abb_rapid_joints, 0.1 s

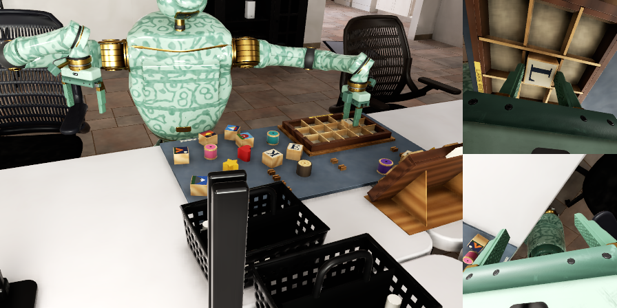R joints 122 74 -76 133 -120 135 -137, 397 -303 195, 1 -1 -100, -51 -86 0, 110. L joints 134 117 -104 104 125 -125 -46, 304 624 64, 0 0 -100, 98 22 0, 51. Torso joints 144. Base. Camera 1599 -49 681, -86 15 -49, 15 99 3
T_ROB_R: MoveAbsJ [122.5,73.8,-76.4,133.2,-119.6,135.1,-136.9], vmax, fine, tool0;
T_ROB_R: g_MoveTo 110.0;
T_ROB_L: MoveAbsJ [134.1,117.3,-104.0,103.9,124.9,-125.4,-46.4], vmax, fine, tool0;
T_ROB_L: g_MoveTo 50.9;
Set_torso [144.0];
Set_base [0.0,0.0,0.0];

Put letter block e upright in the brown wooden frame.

T_ROB_L: MoveAbsJ [131.5,116.1,-100.4,104.4,128.0,-127.2,-43.4], vmax, fine, tool0;
Set_base [0.2,-0.2,0.0];
